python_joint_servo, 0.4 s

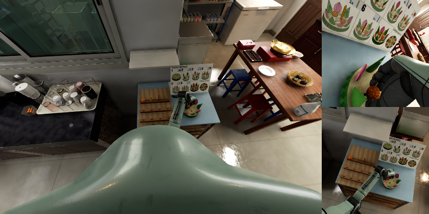R joints 24 19 76 -24 -69 19, 590 -305 82, -24 -13 -96, 71 -70 -9, 29, tips 20 32 149, 31 80 150, 8 81 150, -14 51 68. Torso joints 789. Camera 97 -5 952, 50 -4 -86, -8 -100 0
arm.servo_j([0.412, 0.325, 1.320, -0.426, -1.202, 0.331])
arm.gripper.move(0.029)
arm.move_thumb(0.020, 0.032, 0.149)
arm.move_index(0.031, 0.080, 0.150)
arm.move_middle(0.008, 0.081, 0.150)
arm.move_ring(-0.014, 0.051, 0.068)
torso.move(0.789)

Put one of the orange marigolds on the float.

arm.servo_j([0.412, 0.326, 1.289, -0.433, -1.172, 0.346])
arm.gripper.move(0.014)
arm.move_thumb(0.021, 0.044, 0.146)
arm.move_index(0.030, 0.075, 0.149)
arm.move_middle(0.008, 0.075, 0.148)
